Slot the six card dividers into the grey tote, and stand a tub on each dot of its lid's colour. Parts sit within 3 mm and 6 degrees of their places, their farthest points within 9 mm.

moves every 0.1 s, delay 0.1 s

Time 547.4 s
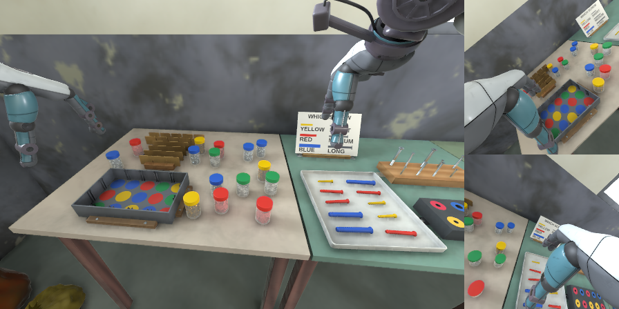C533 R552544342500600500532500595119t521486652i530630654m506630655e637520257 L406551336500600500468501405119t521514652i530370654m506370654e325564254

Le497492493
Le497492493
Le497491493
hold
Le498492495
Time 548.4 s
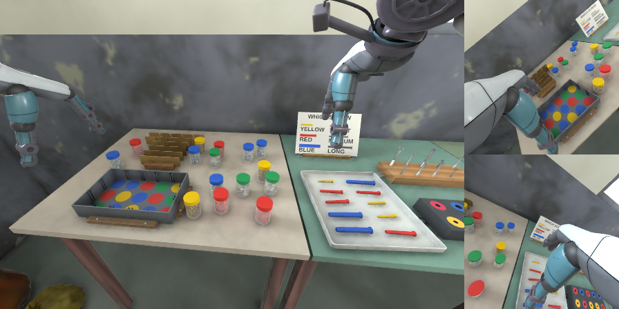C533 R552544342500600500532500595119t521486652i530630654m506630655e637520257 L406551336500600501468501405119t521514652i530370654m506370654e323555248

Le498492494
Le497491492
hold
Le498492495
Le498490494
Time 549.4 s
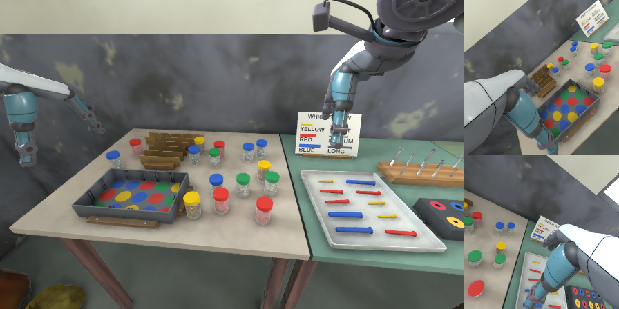C533 R552544342500600500532500595119t521486652i530630654m506630655e637520257 L406551336500600501468501405119t521514652i530370654m506370654e321546241

Le500488494
Le499489493
Le499488492
Le500486492
Le500487492
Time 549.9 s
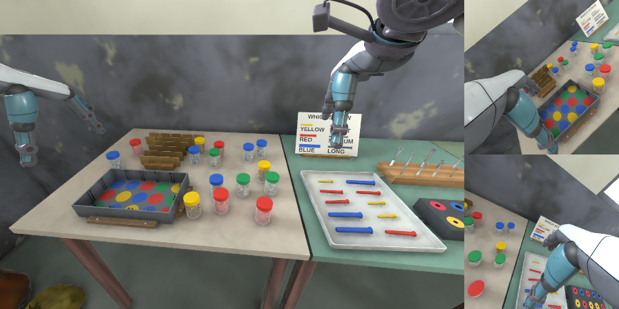C533 R552545342500600500532500595119t521486652i530630654m506630655e637520257 L406551337500600501468501405119t521514652i530370654m506370654e321540238

Le501486493
Le500489493
hold
hold
L500500500
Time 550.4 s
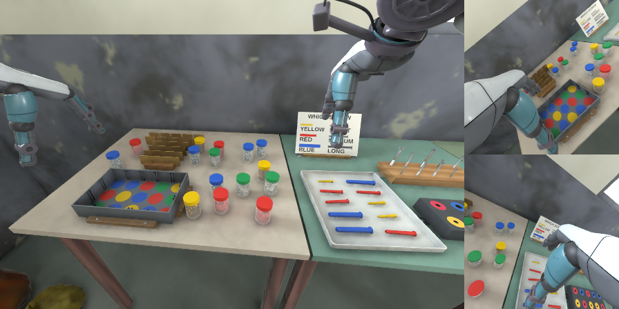C533 R552544342500600500532500595119t521486652i530630654m506630655e637520257 L406551336500600501468501405119t521514652i530370654m506370654e321534235

hold
hold
hold
Li501500500
Li502500500m502500500
Li503500500m503500500
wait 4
Li501500500
R501500500 L501502506t500497501i501506501m500503500
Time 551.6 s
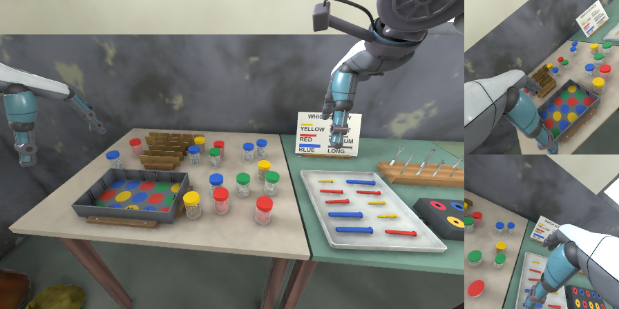C533 R552544342500600500532500595119t521486652i530630654m506630655e637520257 L406551336500600501468501405119t521514652i533371654m509370654e321534235

R502499499 L503506516500499500500t500494501i500510501m500507500e502506519
R503499498 L506512530500498500500t500491501i500511500m500510500e504514535
R504499498 L509518543500497500500t500490501i500510500m500511500e506517545
R504499498 L510521551500497500500t500489500i500510500m500511500e509516550
R505498497 L511521552500497501500t500489500i500510500m500511500e511510548
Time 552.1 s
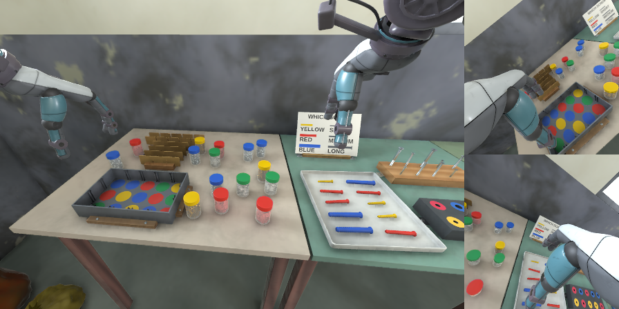C533 R553544341501600500532500595119t521486652i530630654m506630655e638520256 L409556351501600500471500404098t522503654i534385655m509382654e322539247

R505497496 L511520552501497501500t500490500i500511500m500510500e512505545
R506497496 L510521552501497501500t500490500i500510500m500510500
R506498496 L510521553501497500500t500489500i500511500m501511500
R506497496 L510521553501497500500t500490500i500511500m501511500
R506498496 L510521553501497501500t500491500i500511500m500511500e518497538
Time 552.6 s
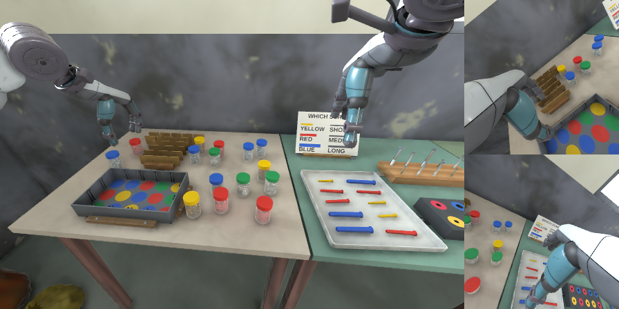C533 R556542339501600500532500595119t521486652i530630654m506630655e640520253 L414566379501600499476499403064t522486653i533403655m509399655e329541271

R506497496 L511521552501496500500t500491500i500511500m500511500
R506497496 L511521552501496500500t500491500i500511500m500511500
R507499496 L510522552502497501500t500490500i500505500m500511500
R507498496 L510521553502497500500t500490500i500505500m500505500e523492535
R506498496 L510521553501497500500t500490500i500504500m500505500e527492536
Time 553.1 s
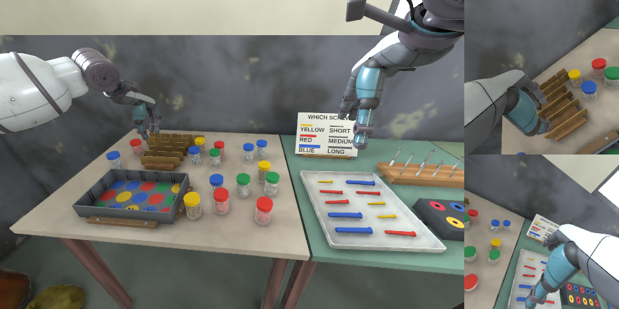C533 R559542337501600500532500595119t521486652i530630654m506630655e642521250 L420579406500600499482499402034t522472654i533417655m509417655e340541292

R505497496 L510519553501497500500t500497499m500503499e529497536
R505497496 L510521553501497500500t501488497i499508498m499509498
R505498497 L510521553502496500500t500498500i500501500m500502500e532495533
R505498497 L510521553502496501500t500496500i500502500m500501500
R505498497 L509518547502497501500t500490498i500504499m500504499
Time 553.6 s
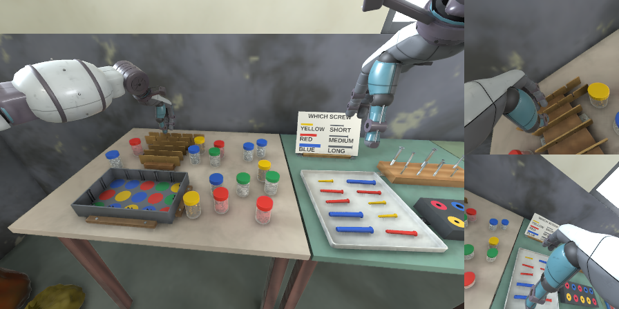C533 R562540334501600500532500595119t521486652i530630654m506630655e644521247 L425588434500600499488499401017t522461653i533424654m509423654e356538311

R504498498 L507516536501498500500t499502500i500498500m500499500
R502499498 L504509523m500498501
L501504510
Lt500503501
hold
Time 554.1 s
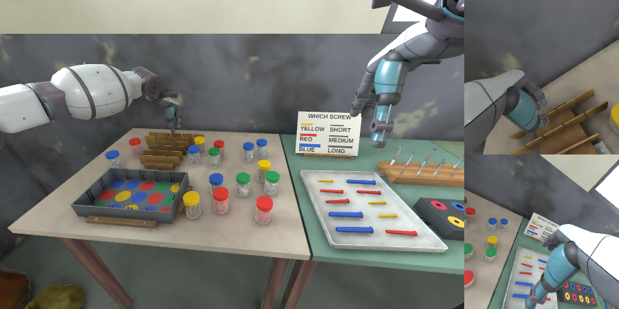C533 R563539334500600500532500595119t521486652i530630654m506630655e645521245 L428593448500600499490499400020t521463653i533422654m509422654e369537321

hold
R500500501 L500511500t500497500i500502500m500503500
L500521500500499500500t500494500i500504500m500505500
L500523500m500505500
L500516501t500495500i500504500m500505500e501498500
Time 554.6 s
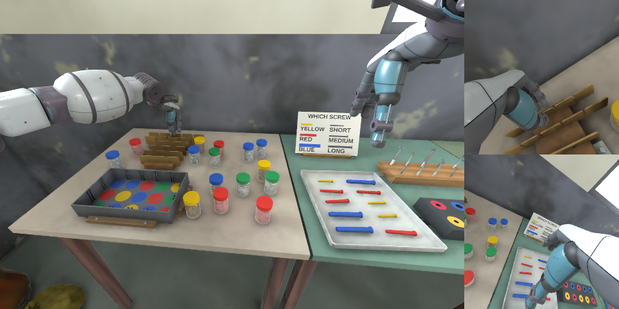C533 R563539334500600500532500595119t521486652i530630654m506630655e644521245 L428599448500600500491500400014t521459653i533424654m509425655e369539321

L500508500t500496500i500504500m500505500
Lt500496500i500504500m500505500
Lt500496500i500504500m500505500
Lt500496500i500504500m500505500
Lt500501500i500505500m500501500
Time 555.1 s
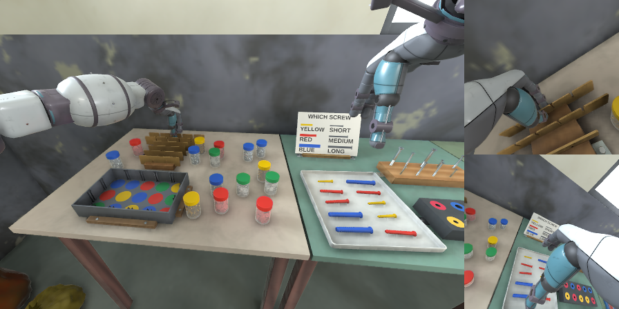C533 R563539334500600500532500595119t521486652i530630654m506630655e645521245 L428602448500600500491500400002t521454653i533430655m509432655e369539322

Lt500501500i500505500
Lt500495498i500501499m500503498
Lt501488497i499501499m500506498
Lt502483495i499504498m499508497
L500498500t502484495i499506498
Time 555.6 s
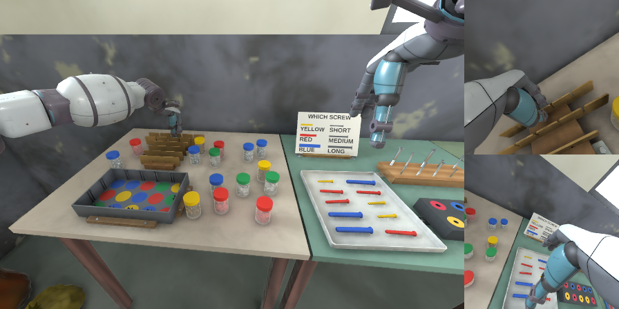C533 R563539334500600500532500595119t521486652i530630654m506630655e645521245 L428602448500600500491500400000t521452653i533433654m509433655e369539322

L500489500m499509496
L500477500
L500465495
L499459487
L497465473e479491482
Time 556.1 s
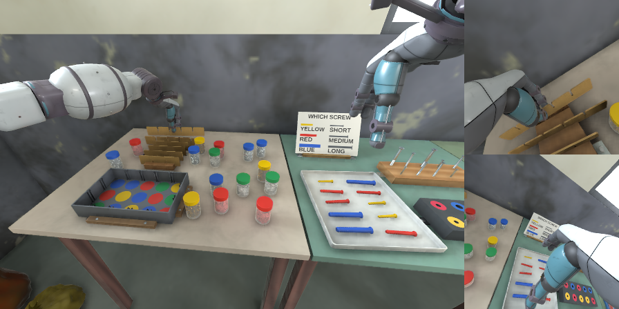C533 R563539334500600500532500595119t521486652i530630654m506630655e644521245 L428592446500600500491500400000t522452653i534433654m509434655e368535321

L496475460e472496477
L495486451e467500471
L495493447e467502468
L495498445e469504467
L496500445e470506467
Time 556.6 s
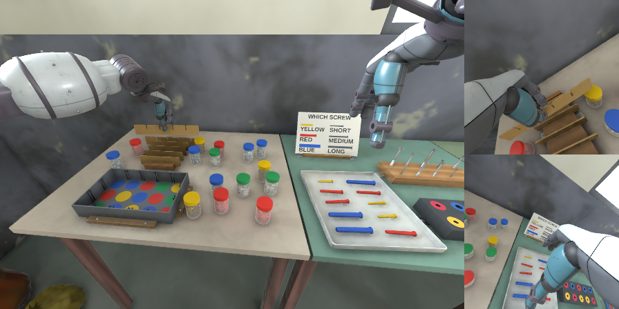C533 R563539334500600500532500595119t521486652i530630654m506630655e645521245 L426582423500600501492501400000t522452653i534433654m509434655e354533308

L496501445e473507467
L495500446e474508467
L495500446
L495501445
L495503445
